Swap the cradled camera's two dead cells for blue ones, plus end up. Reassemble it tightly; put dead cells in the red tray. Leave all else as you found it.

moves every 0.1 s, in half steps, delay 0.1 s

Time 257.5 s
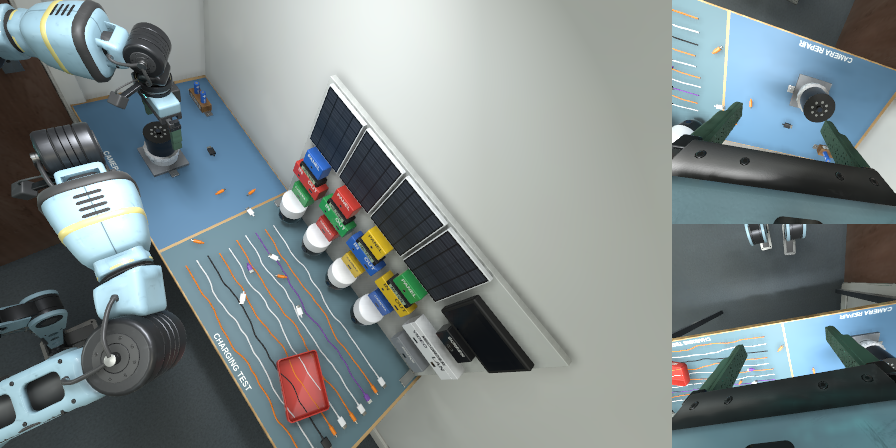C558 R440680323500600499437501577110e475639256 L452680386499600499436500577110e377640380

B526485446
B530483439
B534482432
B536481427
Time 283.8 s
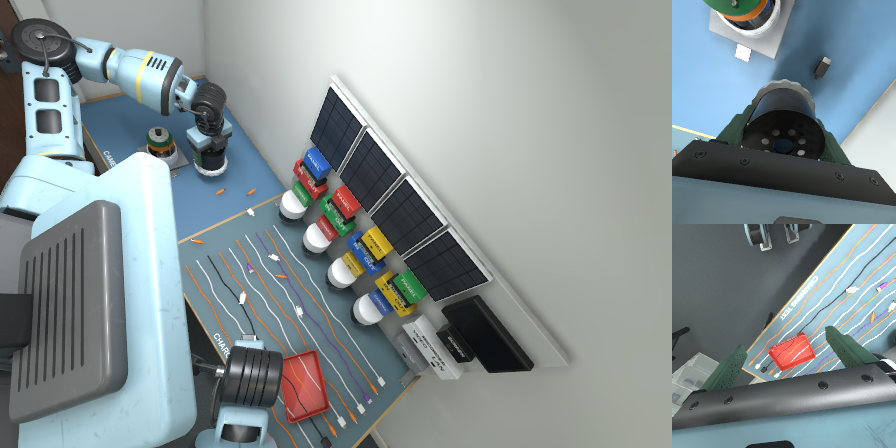C558 R510680250500600499498501600110e496638177 L471722401500600500568500574076e395655401

L498564501
L498544501
L499528498
L500520500
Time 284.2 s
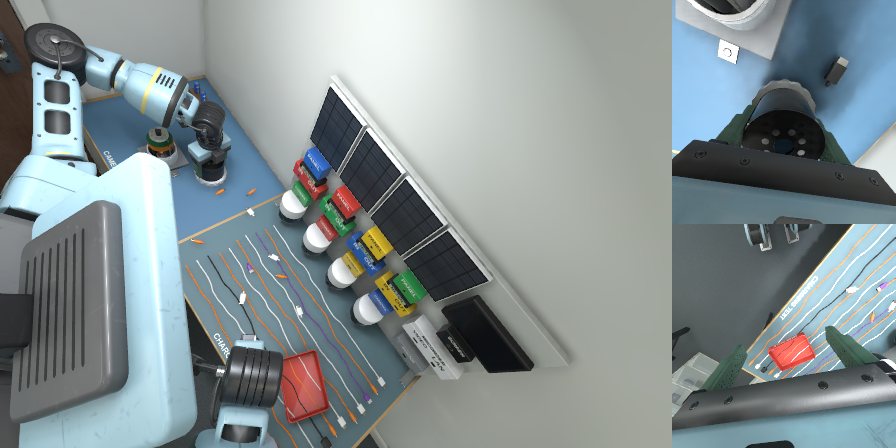C558 R510680250500600499498501600110e496638177 L471733401500600500568500574076e397656402

L500516500
hold
L500502500
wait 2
L500502500500500500516
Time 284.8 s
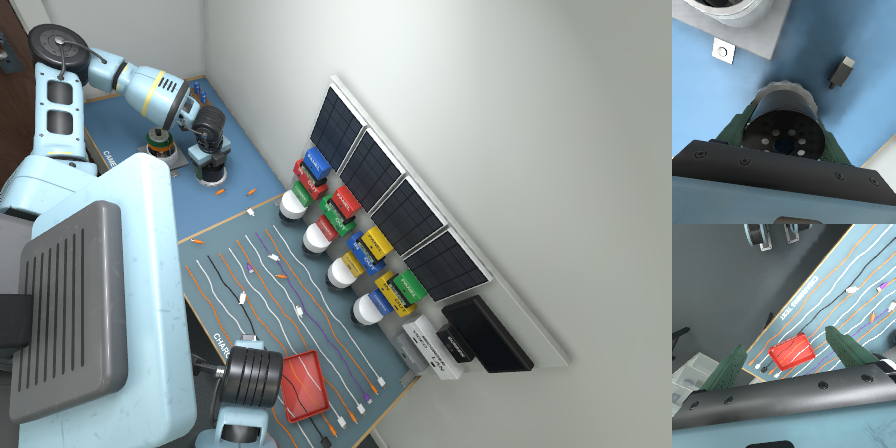C558 R510680250500600499498501600110e496638177 L471735401500600500567500574076e397656402

hold
hold
hold
hold
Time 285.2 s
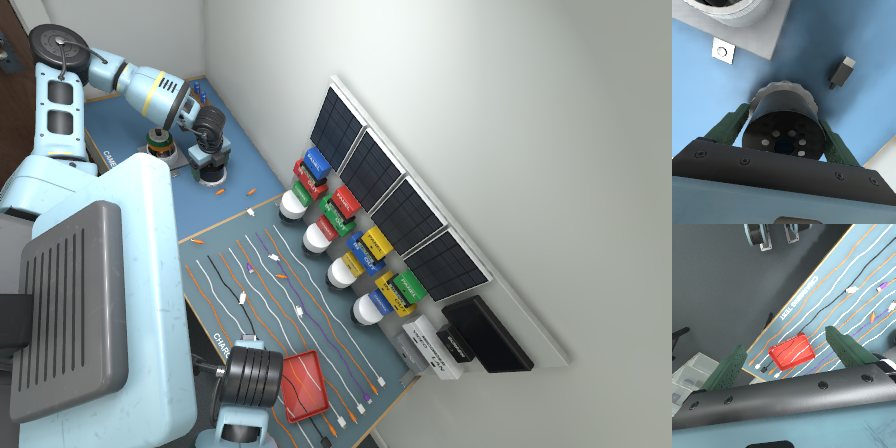C558 R510680250500600499498501600110e496638177 L470736401500600500567500574092e397656402

hold
L500482500
L500460500
L498428501
L498402501500500500492e477492491
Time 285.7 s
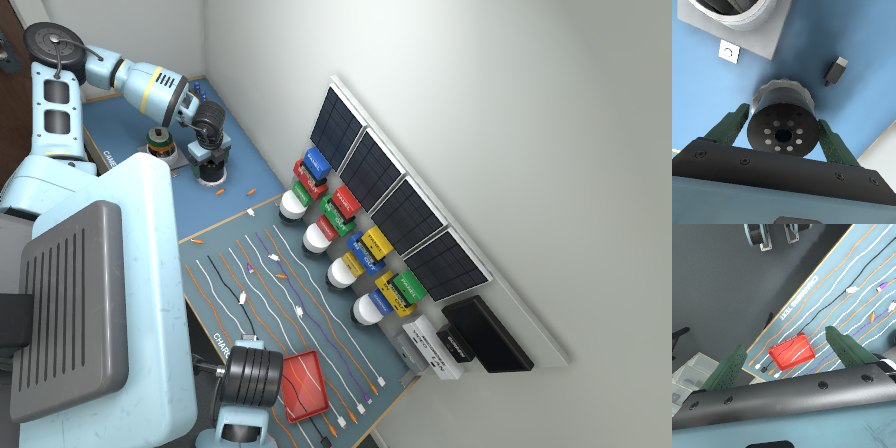C558 R510680250500600499498501600110e496638177 L470727401500600500568500574092e395654401

L488400502500504500500e474494489
L471414506500508500500e467488484
L438440512500516500500e440480468
L406462519500524500500e413480450
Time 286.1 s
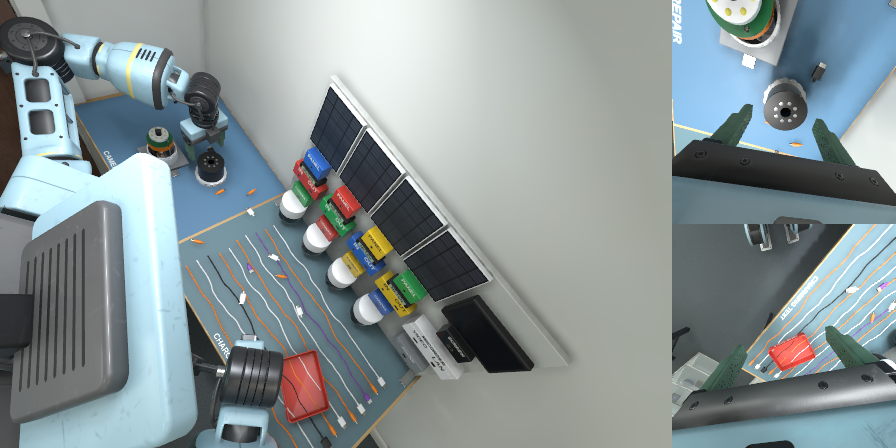C558 R510680250499600499498501600110e496638177 L464708403500600500572499569084e386651396

L388476522501528502500e406490441
L388480522501530502500e410498436
L405486520499526503500e428504445
L427492516499520503500
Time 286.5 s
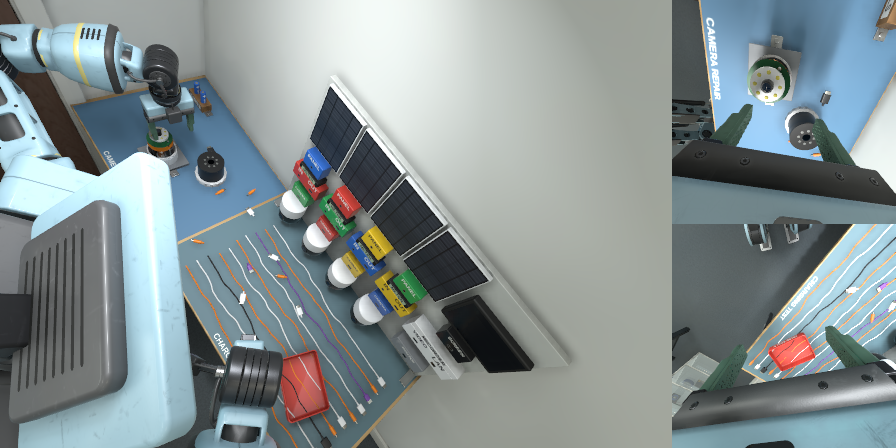C558 R510680250500600499498501600110e496639177 L440704407500600500585500552084e367651384

L457504509500512500500
L479514504500506500500
L494512501
hold
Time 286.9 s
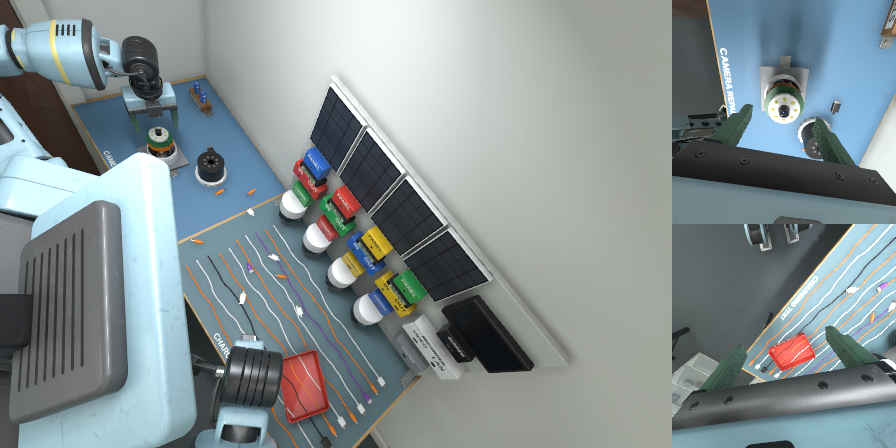C558 R510680250500600499498501600110e496638177 L434705408500600500588500547084e363652380

hold
hold
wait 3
L501516502
L501532502
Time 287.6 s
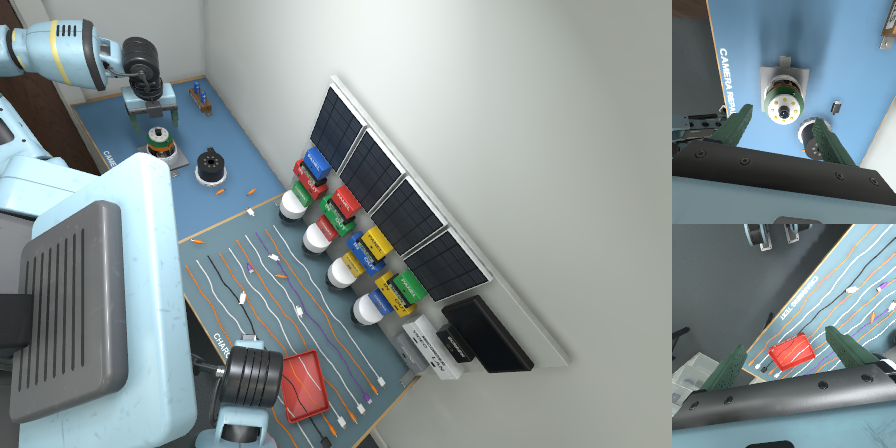C558 R510680250500600499498501600110e496638177 L434707409500600500588500547084e363652380

L500546500
L500552500e501516506
L502546499e501516506
L502534499e500510504
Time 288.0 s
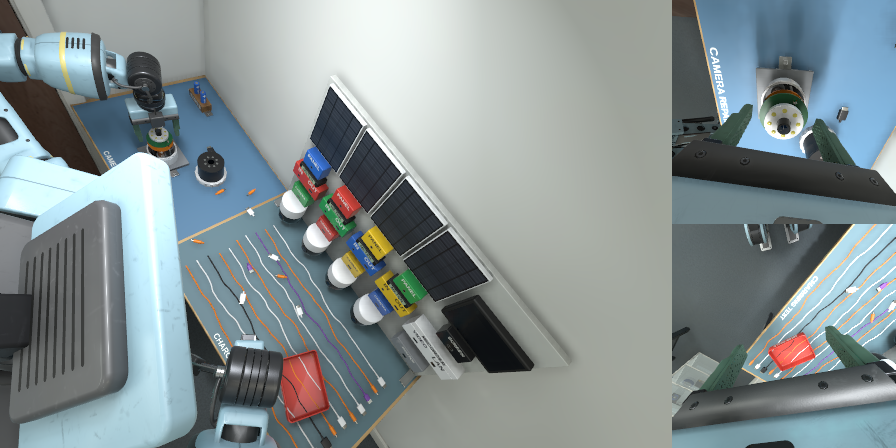C558 R510680250500600499498501600110e496638177 L435717409500600500588500547084e363655381

L500524500e502508504
L500516500
L500508500
hold
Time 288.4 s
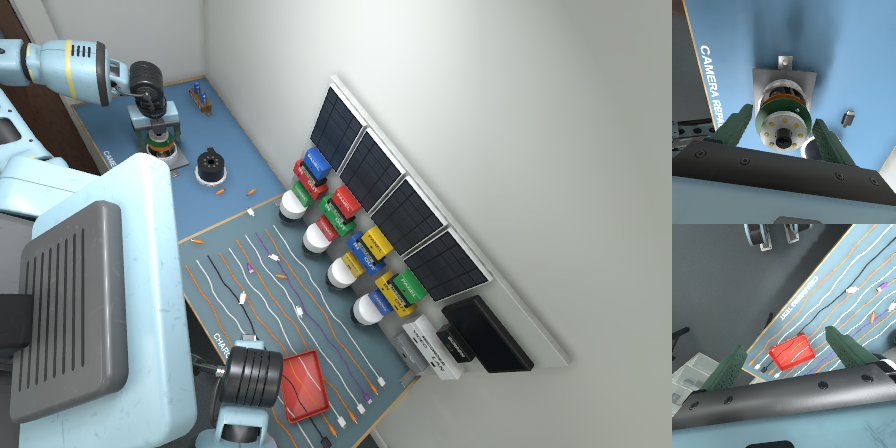C558 R510680250500600499498501600110e496639177 L435721409500600500588500547084e363656381

hold
L498500501500500500471
hold
L500500500
hold
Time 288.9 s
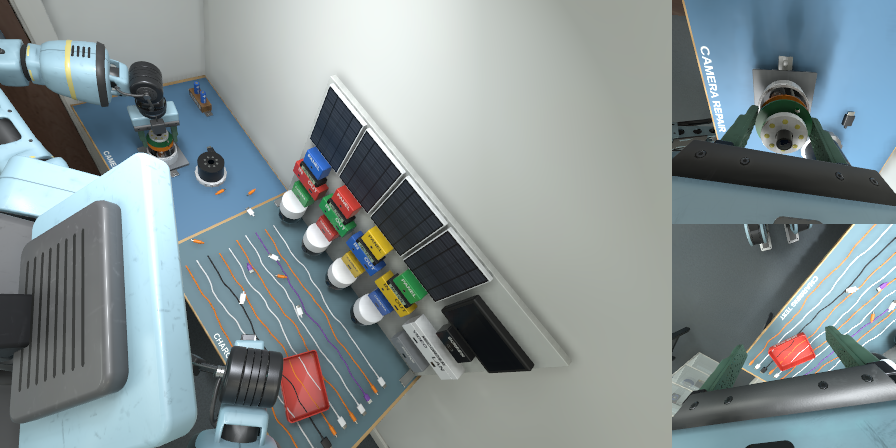C558 R510680250500600499498501600110e496638177 L434721409500600500588500547067e363656381

hold
hold
L500490500
L500480500
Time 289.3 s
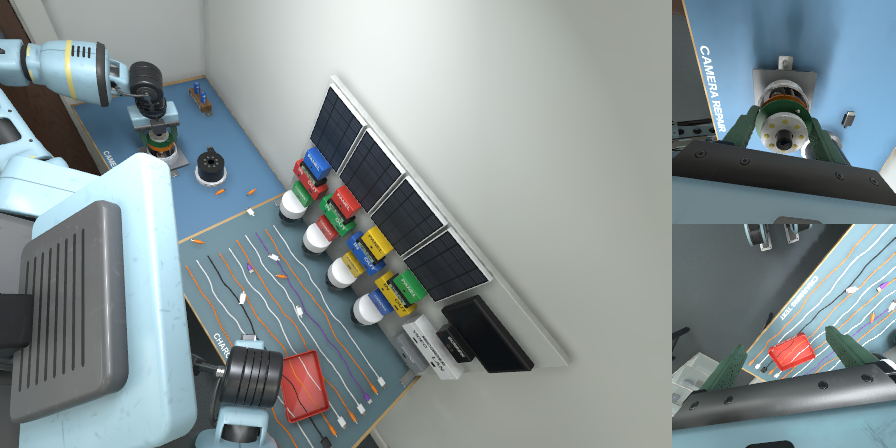C558 R510680250500600499498501600110e496638177 L435720409500600500588500547067e363655381

L500474500
L500472500
L500474500
L500478500
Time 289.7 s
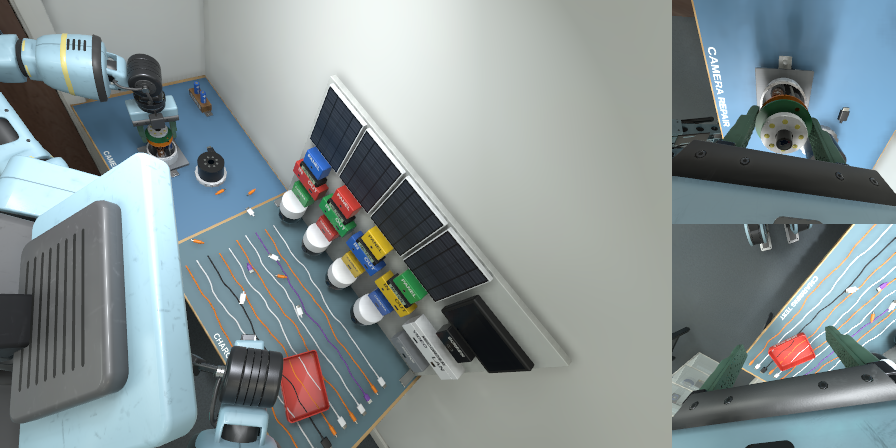C558 R510680250500600499498501600110e496638177 L434714409500600500588500547067e363654381

L500488500
hold
L500500500
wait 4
L509500513
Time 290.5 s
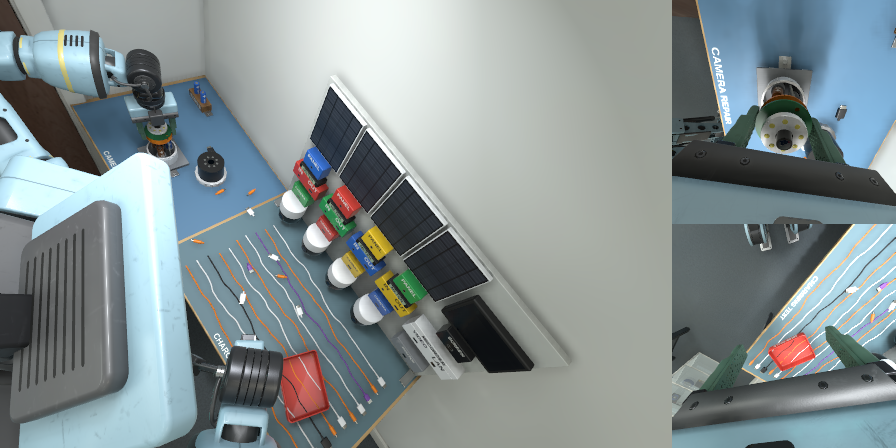C558 R510680250500600499498501600110e496638177 L434713409500600500588500547067e363653380

L518498531e521506523
L530498554e537510537
L542498573e552508547
L546498580e559508548
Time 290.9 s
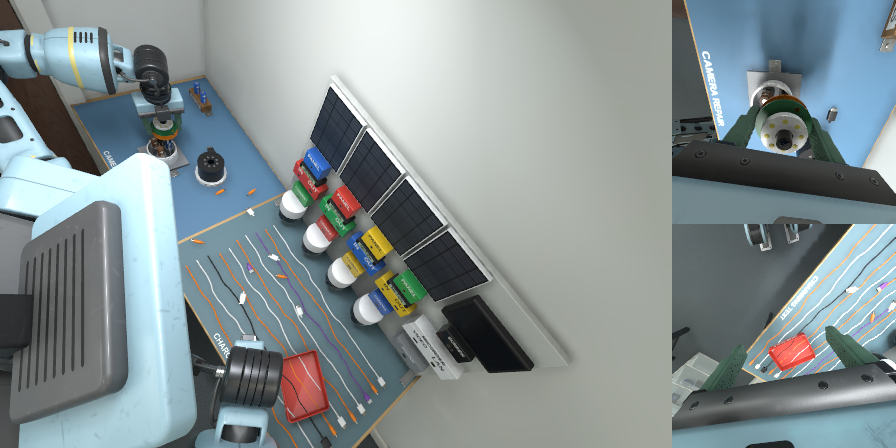C558 R510680250500600499498501600110e496638177 L440713417500600500588500547067e371655388

L547500582e563510546
L543514574e560514541
L539534566e554518535
L525560543e536516522
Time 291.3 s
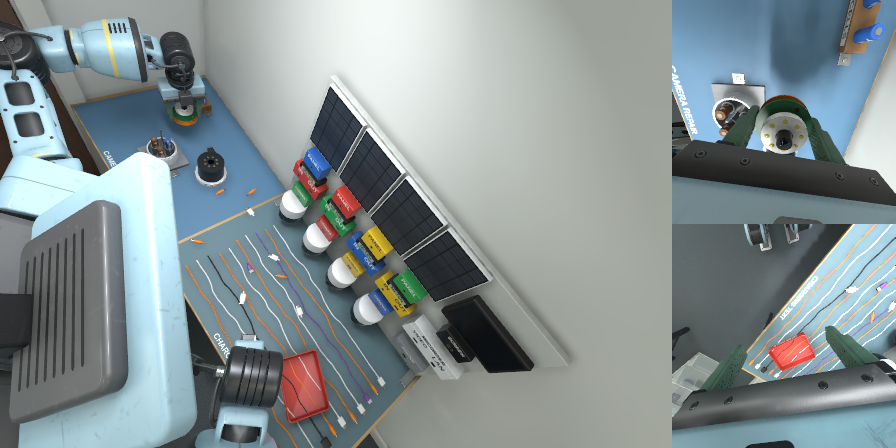C558 R510680250500600499498501600110e496638177 L450715434500600499588500547067e384658397

L511576521e520514512
L502580508e511516508
L501576502e511516508
L500558500
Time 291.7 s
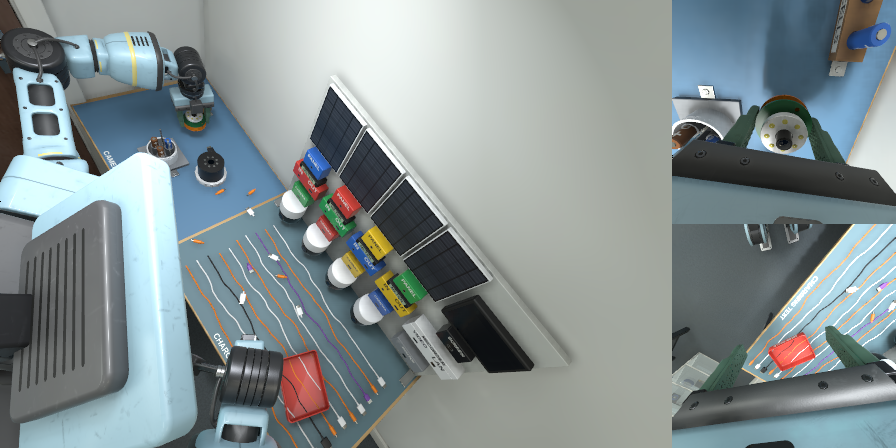C558 R510680250500600499498501600110e496638177 L452729439500600500588500547067e387660399

L500538500
L499524498
L499518498
L500510500
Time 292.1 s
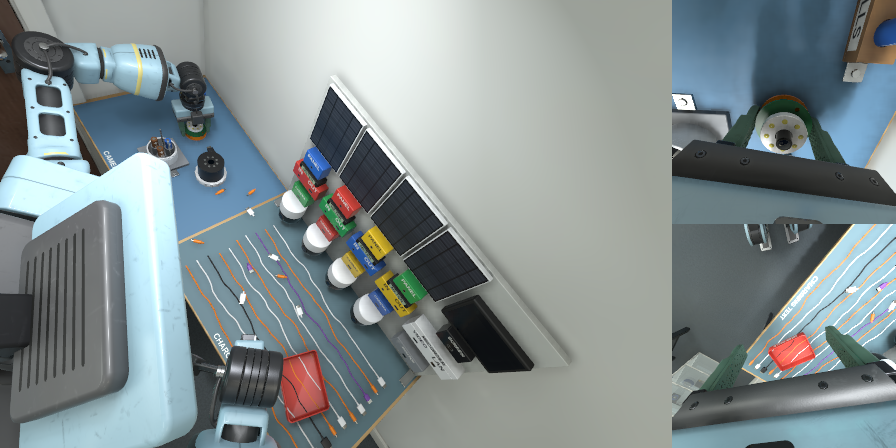C558 R510680250500600499498501600110e496638177 L452739438500600500588500547067e389662400

L501504502
L501504502
hold
hold
L500500500500500500500
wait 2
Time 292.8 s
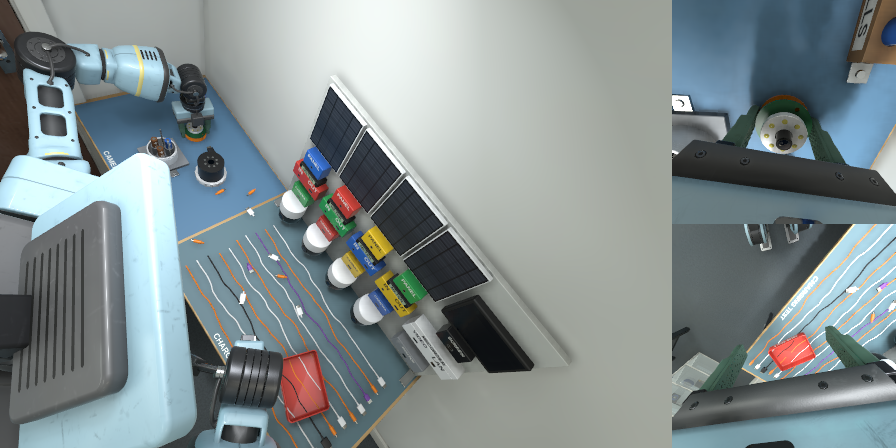C558 R510680250500600499498501600110e496639177 L452740438500600499588501548067e389662400

hold
L500500500500500500517
hold
hold
hold
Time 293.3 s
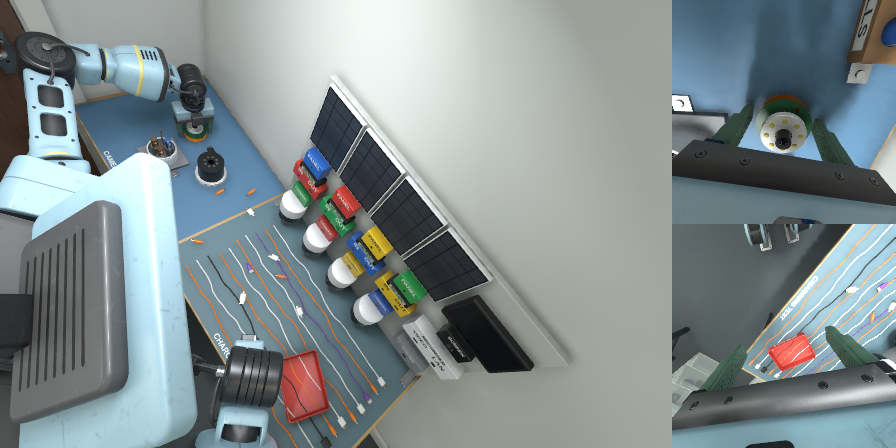C558 R510680250500600499498501600110e496638177 L452740438500600499588501548084e389662400

hold
hold
L500488500502500499500
L500470500
L500438500
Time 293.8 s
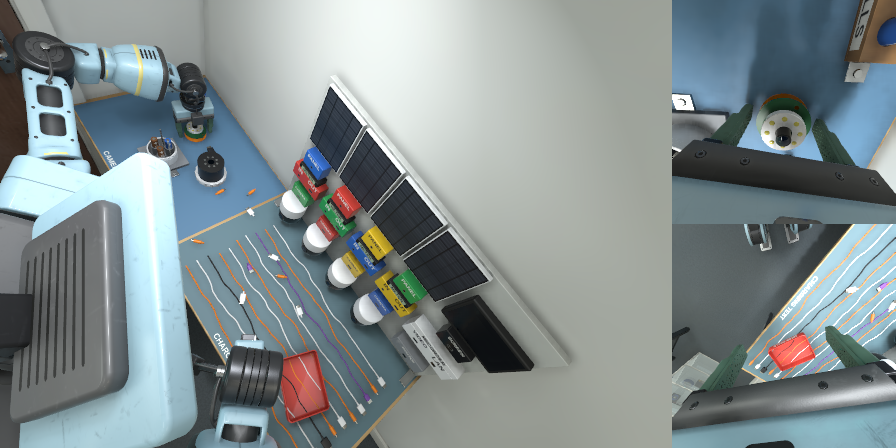C558 R510680250500600499498501600110e496638177 L452737438500600500588500547084e388661400

L500410500e486488491
L500398500e489486492
L496400497500502500460e493488495
L489418488500512500460
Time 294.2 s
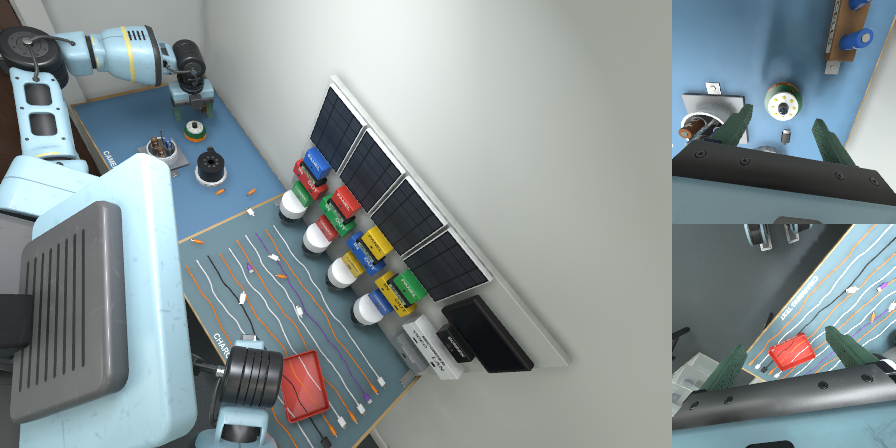C558 R510680250500600499498501600110e496638177 L452716438500600500588500547080e386658398

L479446473500526500460
L460476449499544503460
L445498429499562503500e434500460
L437508422500570500500
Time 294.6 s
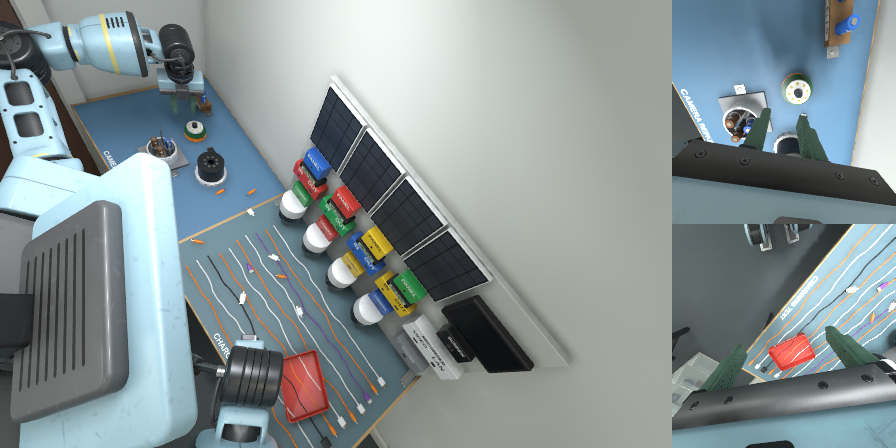C558 R510680250499600499498501600110e496639177 L444709428499600501599500517026e376656392

L437510422500572500500
L446508431498562501500
L460508444498548501500e455514461
L474506464498532501500
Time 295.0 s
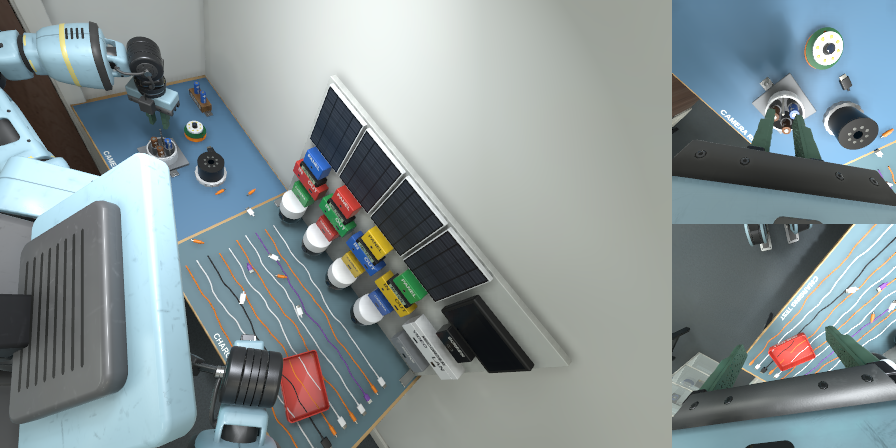C558 R510680250500600499498501600110e496638177 L432711413500600501596500471026e362658381

L483504480498520501500
L491502491
L498500496500502500500
hold
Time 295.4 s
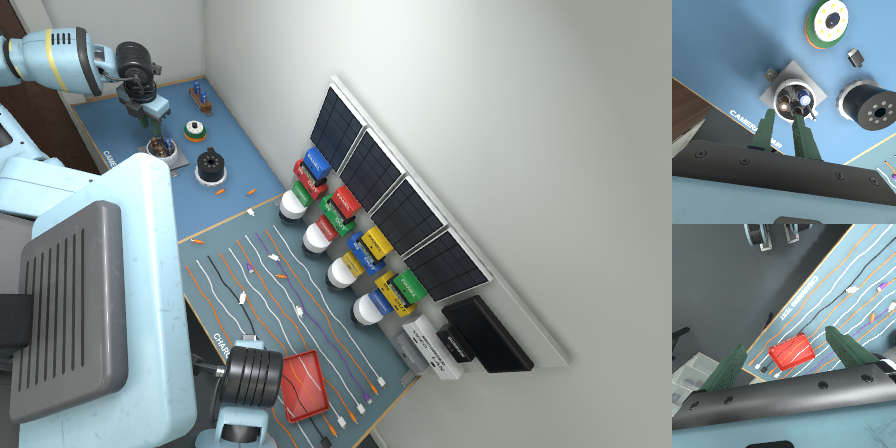C558 R510680250500600499498501600110e496638177 L430711410500600500593500462026e359658378

hold
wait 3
L501512502
L499524503
L499536503
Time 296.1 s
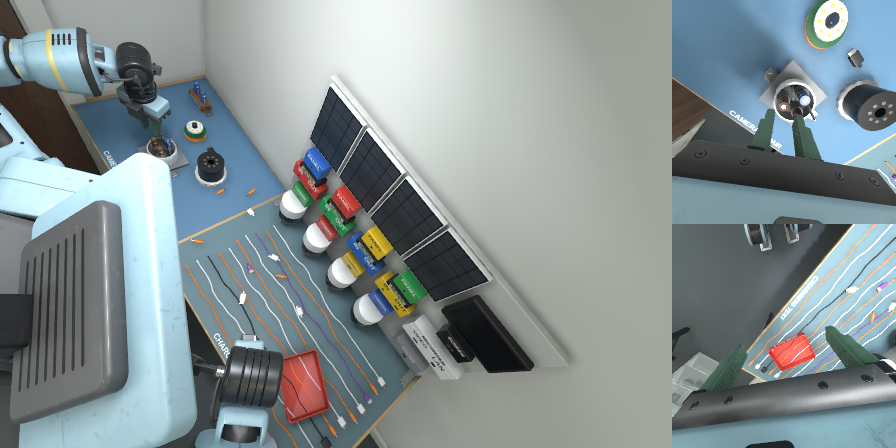C558 R510680250500600499498501600110e496638177 L430713410500600500593500462026e359659379

L501544502
L500540500e499514503
L500530500e499514503
L500520500e501508502
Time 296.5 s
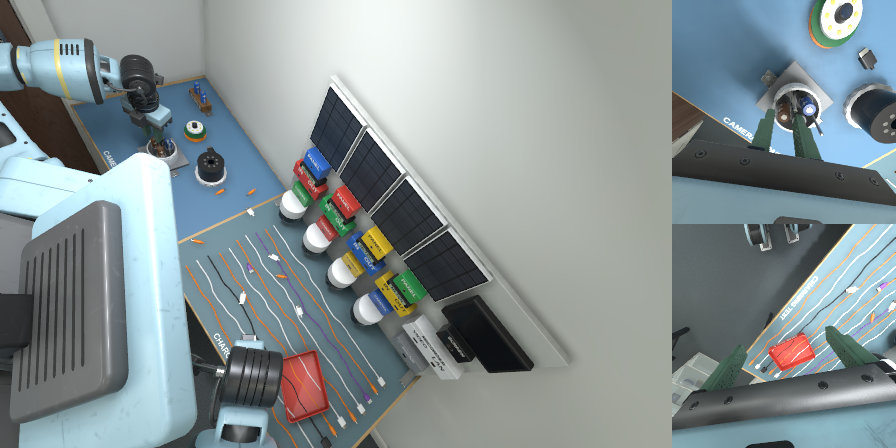C558 R510680250500600499498501600110e496639177 L430721411500600500593500462026e359661379

L500514500e501504502
L500508500
L500504500
hold
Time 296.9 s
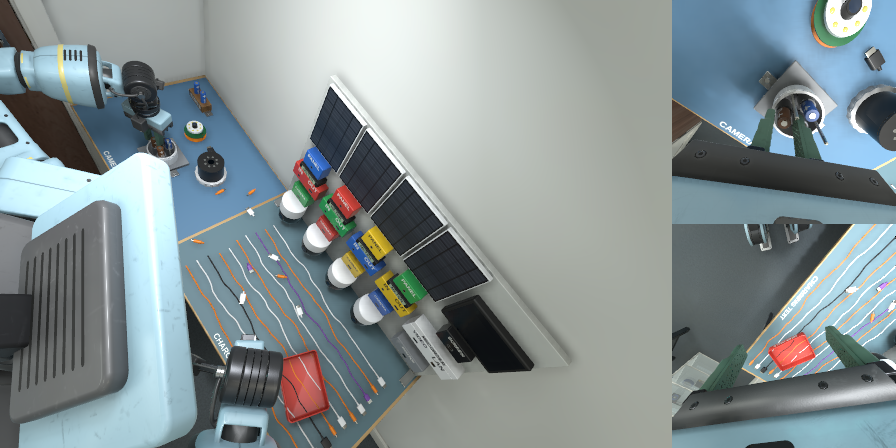C558 R510680250500600499498501600110e496638177 L430724411500600500593500462026e359662380

hold
L500498500500500500481
hold
L500500500
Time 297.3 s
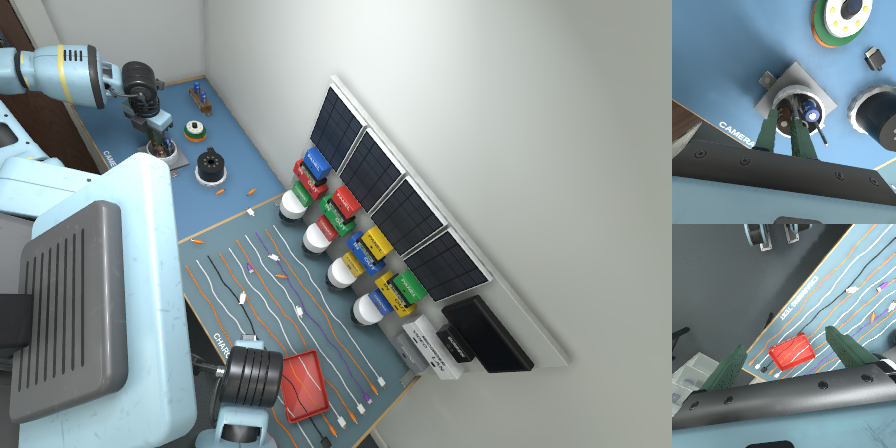C558 R510680250500600499498501600110e496638177 L430724411500600500593500462017e359662380

hold
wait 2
L500486500
L500468500
L500452500
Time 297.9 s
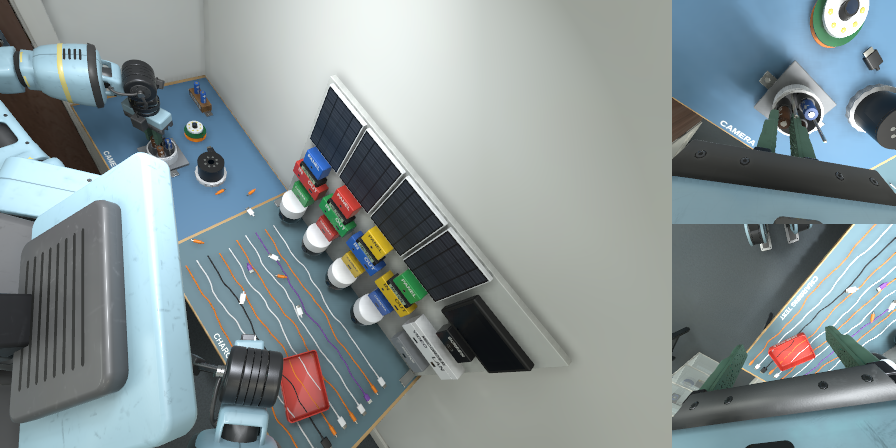C558 R510680250500600499498501600110e496638177 L430721411500600500593500462017e359661379

L500442500e501488497
L500422500e501486497
L505408497e507476501
L524420485500498500500e517474511
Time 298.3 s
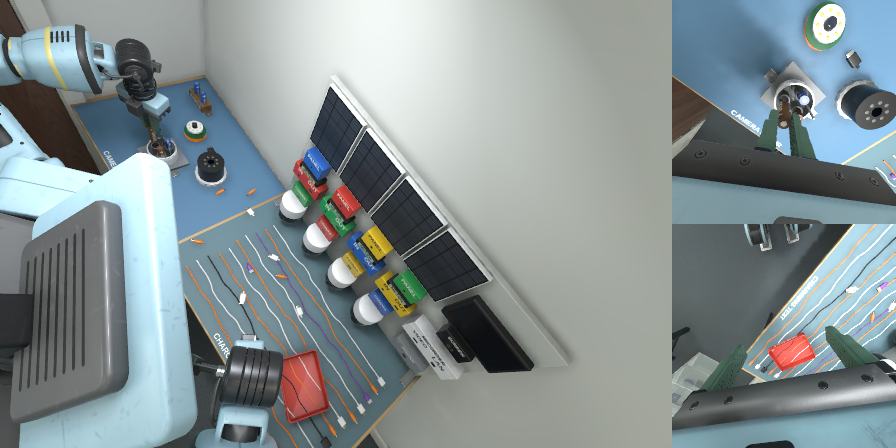C558 R510680250500600499498501600110e496639177 L430704411500600501593500462017e360657379

L548444471500494500500e531476525
L576474456498490501500e547478539
L597496443497488499500e565484552
L604504432497486499500e577488557
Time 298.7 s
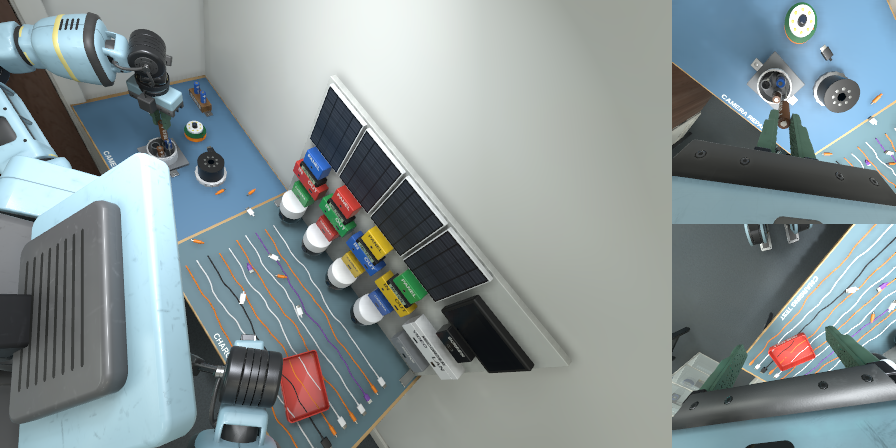C558 R510680250500600499498501600110e496639177 L445697401500600500595500468017e370652387

L603506429496486500500e589494558
L600510423493486499500e599504556
L598510420491486500500e608518556
L593512415489486501500e615534553
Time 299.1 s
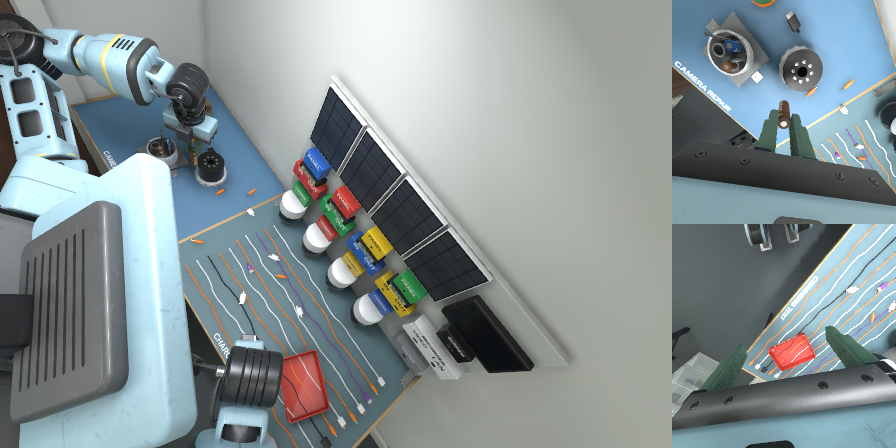C558 R510680250500600499498501600110e496638177 L467698385499600496598500479017e392653399

L588514409487484500500e622552544
L582514403485484501500e625572536
L577514397482486500500e635590522
L573516394480486501500e636600506
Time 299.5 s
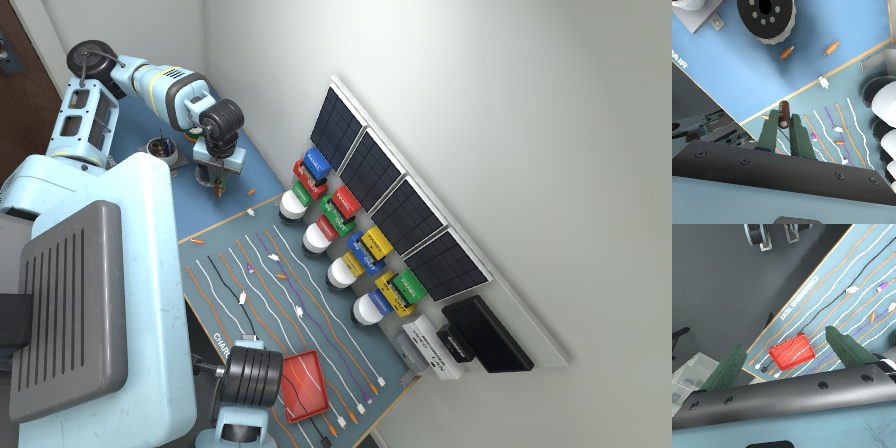C558 R510680250500600499498501600110e496639177 L485701364498599486599500489017e421668407

L572518392479486502500
L572516391480488501500
L570516391481488499500
L570516391481486499500
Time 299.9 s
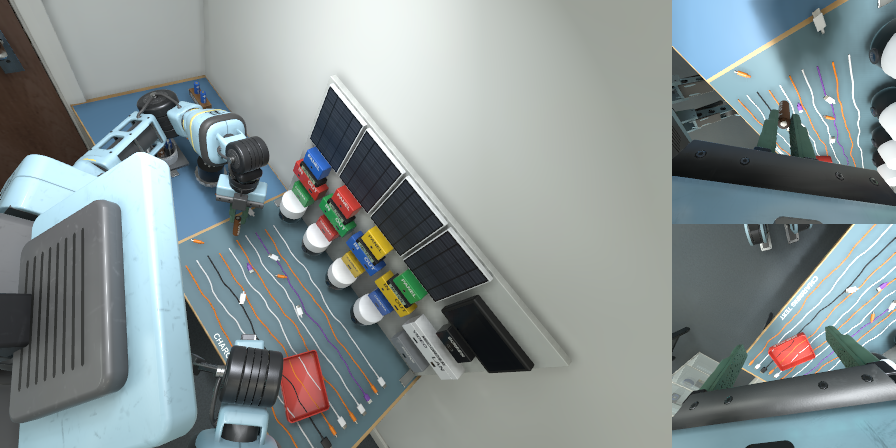C558 R510680250500600499498501600110e496638177 L501705340500596472600500499017e449687401

L568516392479486499500
L567516391478486498500
L567514391480486497500
L569514390480486497500
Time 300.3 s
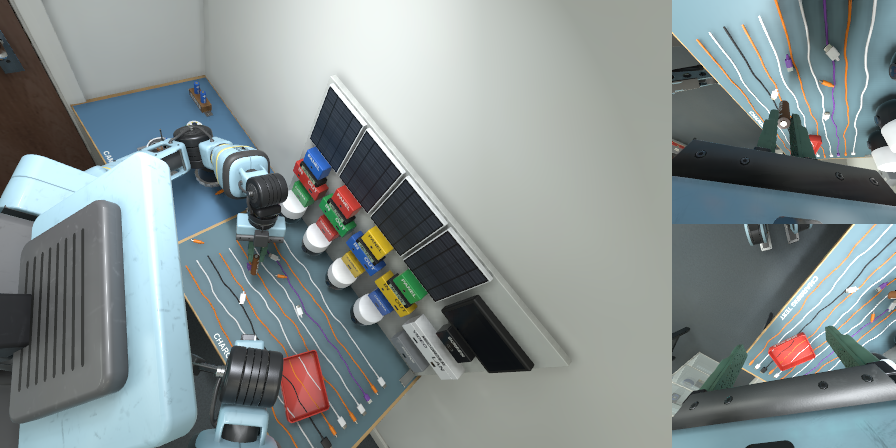C558 R510680250500600499498501600110e496638177 L515708316504591458600500510017e468697389

L570514391480486497500
L569516394482486496500
L568516392481486494500
L568514392481486494500
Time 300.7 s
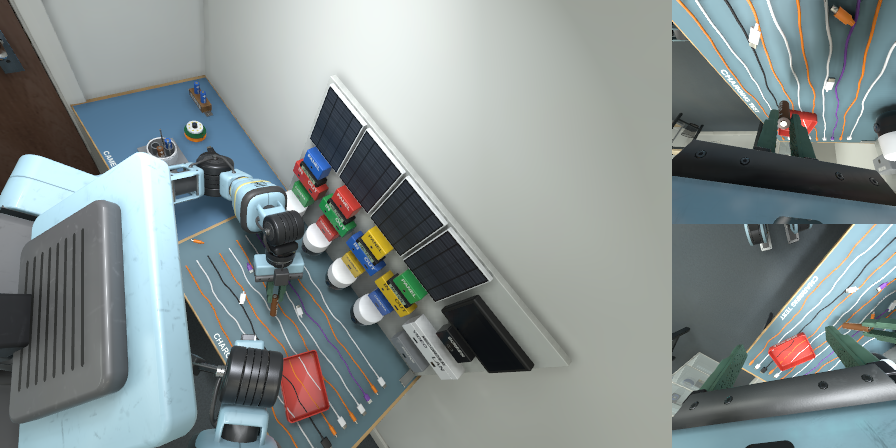C558 R510680250500600499498501600110e496638177 L530712292511584446598500520017e481703373

L569514394481488494500
L570516396481488494500
L569516399481486494500
L559514410485488492500
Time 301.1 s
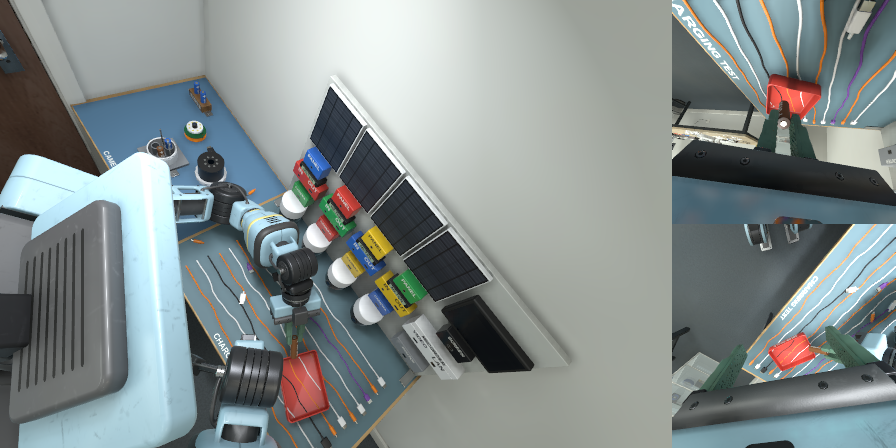C558 R510680250500600499498501600110e496638177 L545715268518575437596501529017e490708355

L547510430487490493500
L532506454491492496500
L520506474
L511504490499498498500
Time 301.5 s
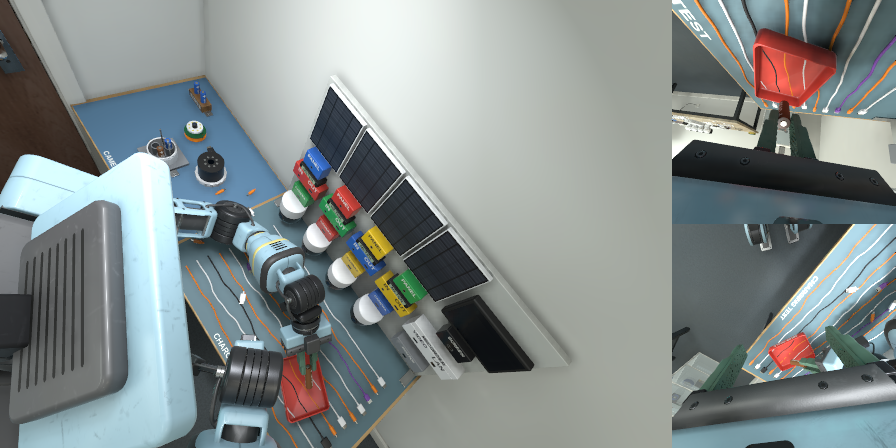C558 R510680250500600499498501600110e496638177 L552716256524570433594500534017e493710346

L504500498
hold
hold
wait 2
L504510498
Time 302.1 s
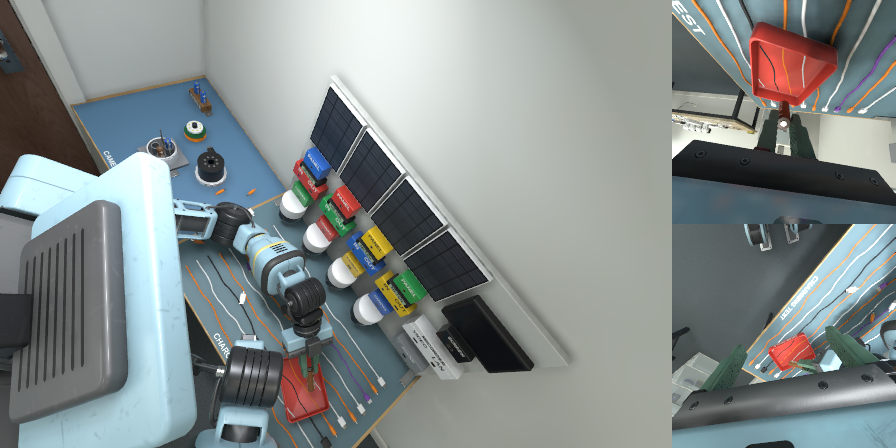C558 R510680250500600499498501600110e496638177 L553716256525570433594500534017e493710346

L506522495
L507534492
L509540491
L508538494
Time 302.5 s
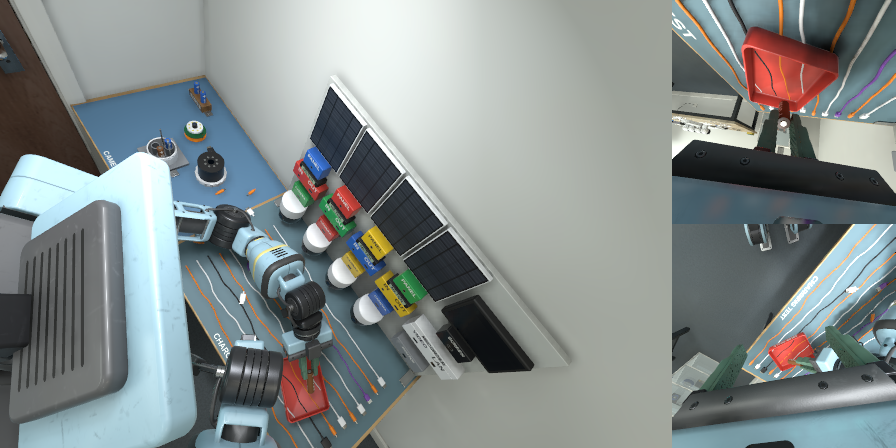C558 R510680250500600499498501600110e496638177 L554723254524570433594500534017e492712344

L506530495
L503522496
L501514497499500498517
L500508500
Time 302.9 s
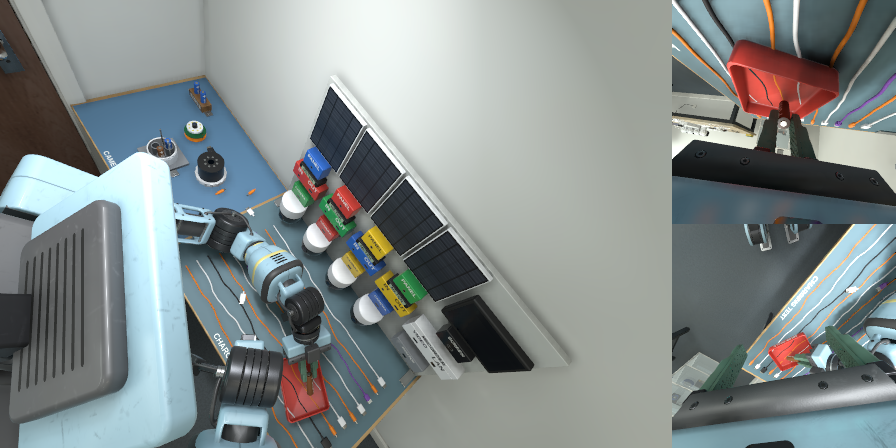C558 R510680250500600499498501600110e496638177 L555728253525570433594500534019e491715343

Le501496506
hold
hold
hold
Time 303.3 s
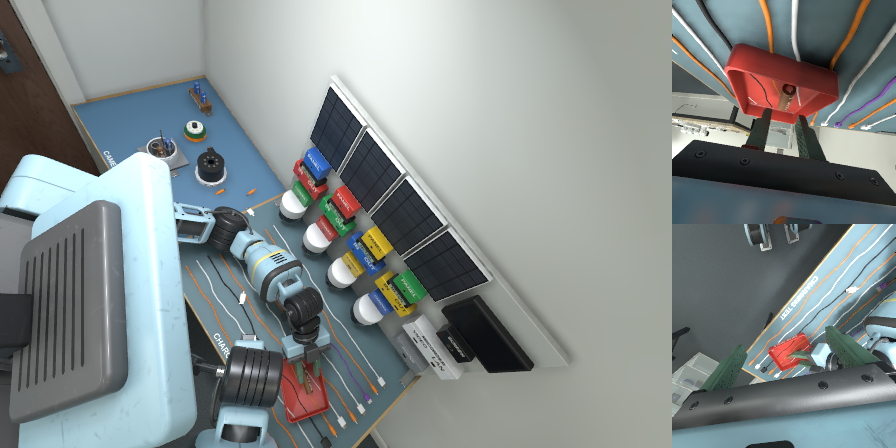C558 R510680250500600499498501600110e496638177 L555729254525570433594499534034e491714344

hold
L499482503
L497464508
L493442517504502503500
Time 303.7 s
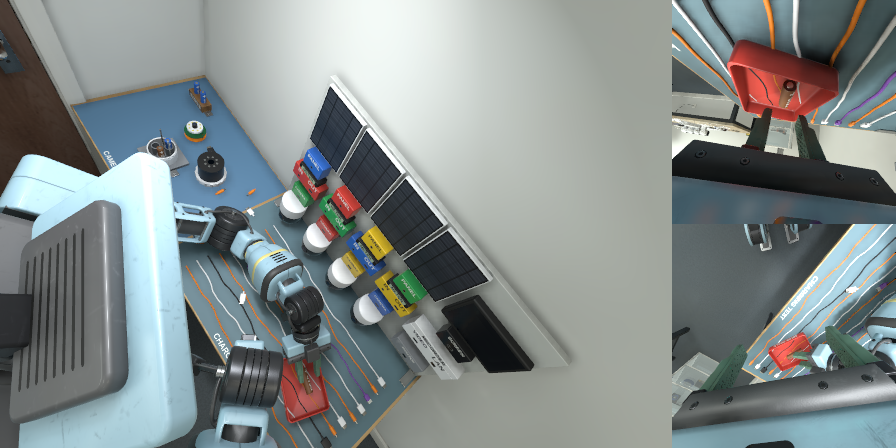C558 R510680250500600499498501600110e496638177 L555725254525570433594499534034e492712345

L486430530509504504496
L475434551523512509500
L463452571538522512500
L454466589552528513500
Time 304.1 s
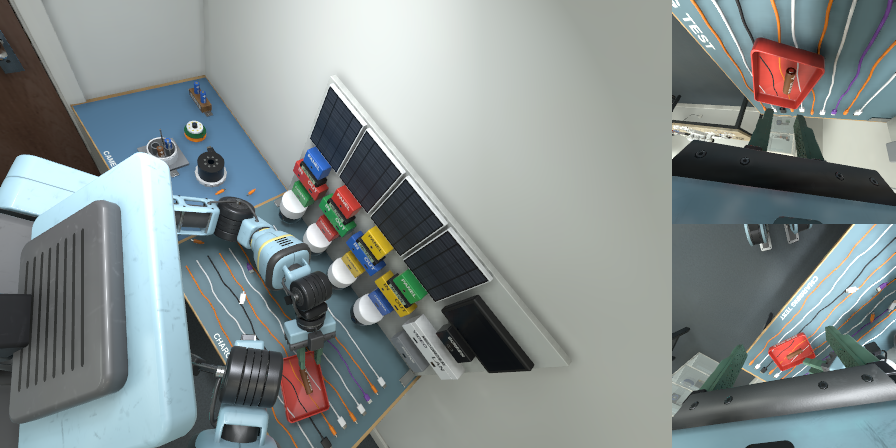C558 R510680250500600499498501600110e496638177 L549711265515581444597499526030e496701349

L451474600561532513500
L449476610563536508500e508412532
L446478616558538503500e495396555
L446482621548538502500e476418571
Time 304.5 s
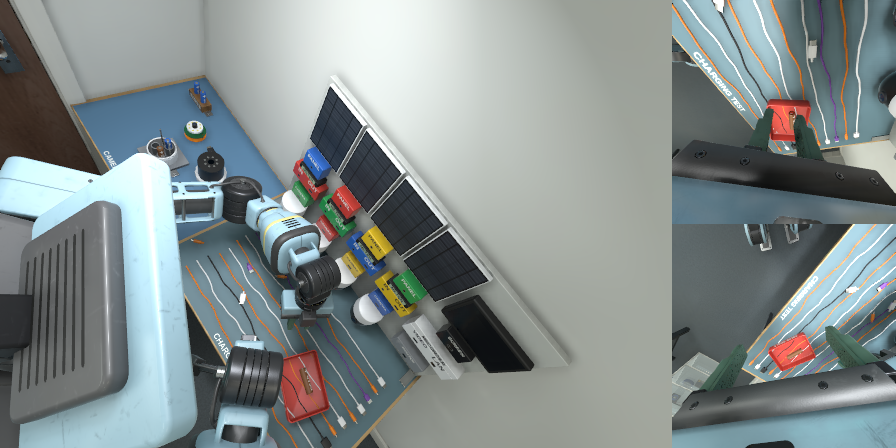C558 R510680250499600499498501600110e496639177 L540706285502597478600498503030e498687353

L447486623534538500500e465456572
L446494621520538499500
L446498616511540499500
L445500615504540500500
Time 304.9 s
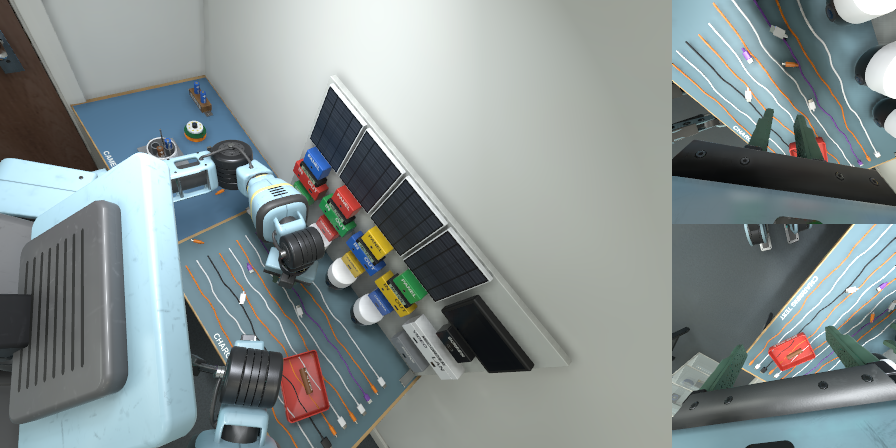C558 R510680250500600499498501600110e496638177 L527704315501600499596499471030e486676375

L445502615503538501500
L446502616501538502500
L446502614501538502500
L446502614501538502500
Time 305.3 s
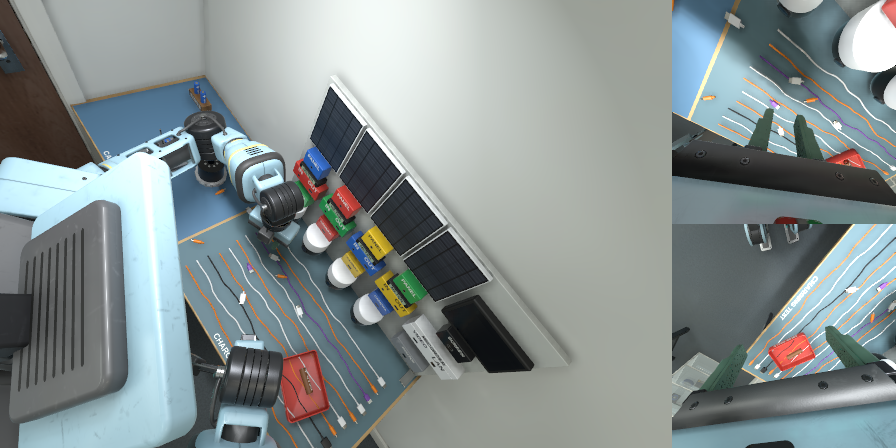C558 R510680250500600499498501600110e496638177 L515704340500600500583500445030e467677393

L446500612503538501500
L446500612502538499500
L446500614500538500500
L446500614501538502500
